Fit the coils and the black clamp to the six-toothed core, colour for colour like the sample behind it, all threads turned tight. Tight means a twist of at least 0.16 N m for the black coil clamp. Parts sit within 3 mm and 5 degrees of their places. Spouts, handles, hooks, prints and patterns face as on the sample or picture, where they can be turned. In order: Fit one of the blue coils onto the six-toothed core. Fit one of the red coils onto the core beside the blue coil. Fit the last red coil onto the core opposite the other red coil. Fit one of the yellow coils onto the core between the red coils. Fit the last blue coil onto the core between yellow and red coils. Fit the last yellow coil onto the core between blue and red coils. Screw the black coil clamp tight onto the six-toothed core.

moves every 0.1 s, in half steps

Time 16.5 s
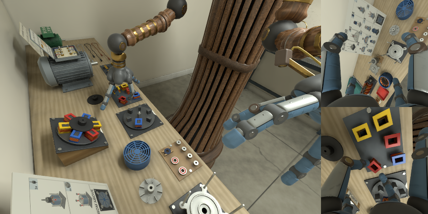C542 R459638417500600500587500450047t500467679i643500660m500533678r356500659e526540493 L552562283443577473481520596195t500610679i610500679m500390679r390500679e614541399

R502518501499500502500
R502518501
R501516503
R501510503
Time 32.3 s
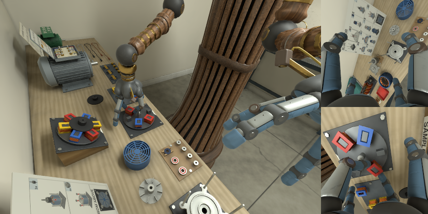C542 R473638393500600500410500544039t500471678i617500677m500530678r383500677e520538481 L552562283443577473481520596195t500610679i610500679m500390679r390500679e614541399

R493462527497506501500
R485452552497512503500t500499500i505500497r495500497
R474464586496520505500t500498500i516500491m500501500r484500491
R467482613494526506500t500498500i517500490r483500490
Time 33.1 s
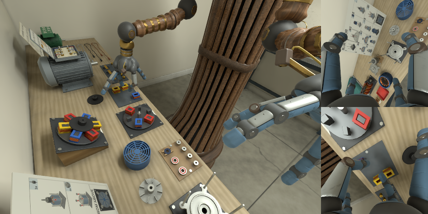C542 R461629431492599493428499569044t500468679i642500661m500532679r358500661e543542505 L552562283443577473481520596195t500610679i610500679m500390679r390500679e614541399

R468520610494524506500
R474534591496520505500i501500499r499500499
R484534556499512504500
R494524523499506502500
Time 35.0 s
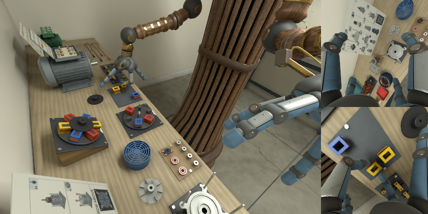C542 R456641450487599491439500579044t500468679i644500660m500532679r356500659e550542509 L552562283443578473481520596195t500610679i610500679m500390679r390500679e614541399

hold
R501502503
hold
hold
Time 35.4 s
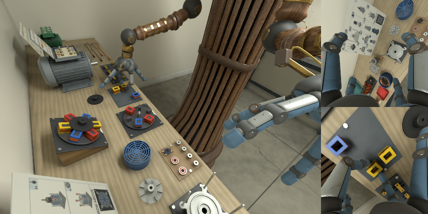C542 R456642450487599491439500579044t500468679i644500660m500532679r356500659e549542509 L552562283443577473481520596195t500610679i610500679m500390679r390500679e614541399

Rt500502500i502500498m500497500r498500498
R499500502t500504500m500495500
R499502502t500504500m500495500
Rt500504500i503500497m500495500
Rt500504500m500495500
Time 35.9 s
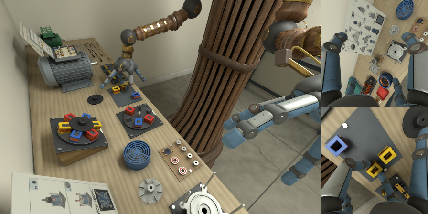C542 R455643450487599491439500579035t500472679i643500661m500527679r357500660e549542509 L552562283443577473481520596195t500610679i610500679m500390679r390500679e614541399

Rt500504500m500495500
R502496501t500504500m500494500
R502494501t500501500m500499499
R509488492t500504498i503500497m500493496r498500498
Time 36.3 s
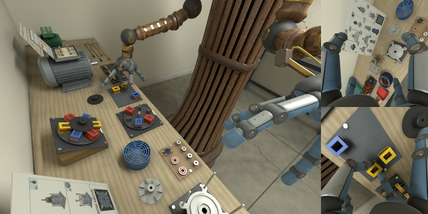C542 R455642450487599491439500579029t500475679i642500661m500524680r357500660e549542509 L552562283443577473481520596195t500610679i610500679m500390679r390500679e614541399

R518480478t500508495i499500501m500487492r502500502
R539462452500502500500t500511494i495500504m500483491r506500505
R558446424500504500500i492500506r509500507
R572454408501504498500i492500506r509500507
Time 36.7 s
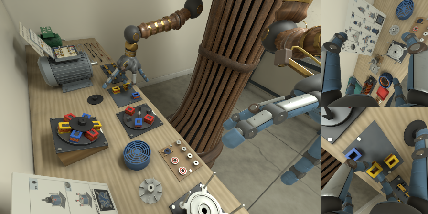C542 R463634439487599491440500580027t500476678i637500665m500522678r363500665e552541510 L552562283443577473481520596195t500610679i610500679m500390679r390500679e614541399

R576470403i492500506r506500504
R577486401498504499500i492500505m500485493r503500502
R577494401498504499500i495500504
R577498401498504499500i498500501r504500502
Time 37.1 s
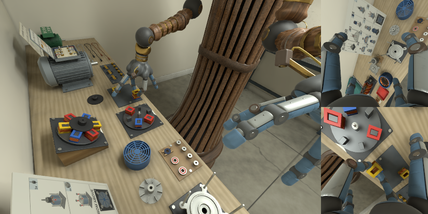C542 R480630417487599491443500582027t500476678i628500672m500522678r370500670e549542507 L552562283443578473481520596195t500610679i610500679m500390679r390500679e614541399

R574500404i497500502m500485492
R569500413498502499500
R557500428499502497500r505500503
R536502455499502497500r506500503
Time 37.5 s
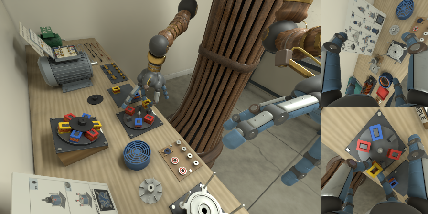C542 R495631397486599492445499583027t500476678i625500673m500522678r374500672e541542499 L552562283443578473481520596195t500610679i610500679m500390679r390500679e614541399

R514504482
R505502497
Ri501500499r503500501
Rr504500501
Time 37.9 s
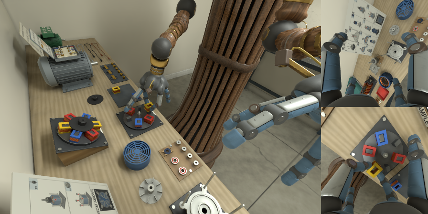C542 R497632394487599492445500584027t500476678i625500674m500522678r380500675e539542497 L552562283443577473481520596195t500610679i610500679m500390679r390500679e614541399

hold
Ri498500501r503500501
R499504504500498500500i496500502
R499508504500496500500
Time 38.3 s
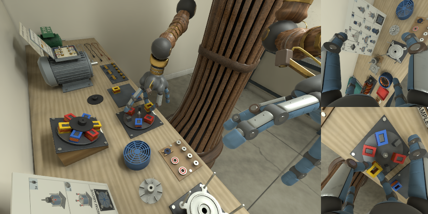C542 R497632395487599491445500583027t500476678i624500674m500522678r384500677e539542497 L552562283443577473481520596195t500610679i610500679m500390679r390500679e614541399

R499508504
R501508504i497500501
R501510504
R501510503i497500501
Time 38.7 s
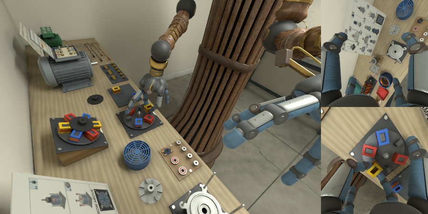C542 R497634395487599491444500583027t500476678i620500675m500522678r385500677e539542497 L552562283443577473481520596195t500610679i610500679m500390679r390500679e614541399

R499510502i496500502
R499510504
R501508504
R501508503
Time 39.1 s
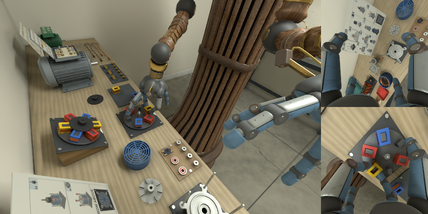C542 R497637395487599491444500583027t500476678i616500677m500522678r385500677e539542497 L552562283443577473481520596195t500610679i610500679m500390679r390500679e614541399

R501510503
R499510502
R499510504
R501508504
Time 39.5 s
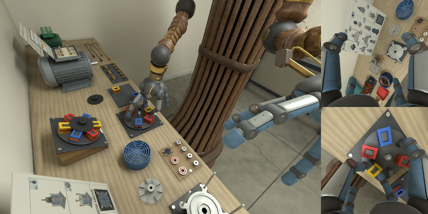C542 R497640395487599491444500583027t500476678i616500677m500522678r385500677e538542496 L552562283443577473481520596195t500610679i610500679m500390679r390500679e614541399

R501504503
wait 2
Rt500505498m500493497
R501500504t500499500m500499500
R501498504m500501500
